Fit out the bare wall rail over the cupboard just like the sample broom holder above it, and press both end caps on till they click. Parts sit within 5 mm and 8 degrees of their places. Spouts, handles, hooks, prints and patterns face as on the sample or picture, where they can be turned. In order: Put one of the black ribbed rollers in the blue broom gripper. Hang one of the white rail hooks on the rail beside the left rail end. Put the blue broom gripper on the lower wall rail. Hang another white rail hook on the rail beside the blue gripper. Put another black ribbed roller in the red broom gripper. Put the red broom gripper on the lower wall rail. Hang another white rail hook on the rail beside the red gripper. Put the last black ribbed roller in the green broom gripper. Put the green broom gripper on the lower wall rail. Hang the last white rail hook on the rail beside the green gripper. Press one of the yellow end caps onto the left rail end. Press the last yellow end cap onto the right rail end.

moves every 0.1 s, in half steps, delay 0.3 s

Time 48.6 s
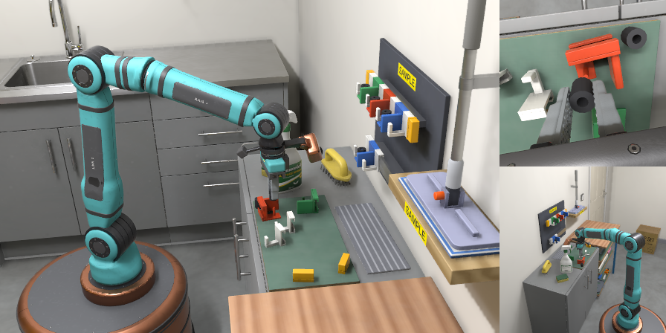C527 R508706611500600499479501598023

hold
R498514499502500501500
R499530497
R500536496
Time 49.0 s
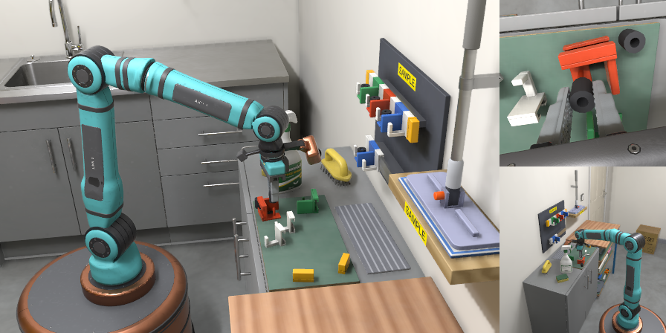C527 R508708612500600500478500597023

R499530497
R498528499
R497530501
R499530502
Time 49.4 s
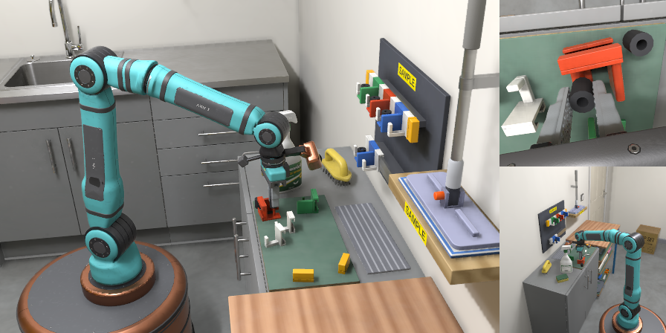C527 R508713611500600500478499597023

R499526502
hold
hold
hold
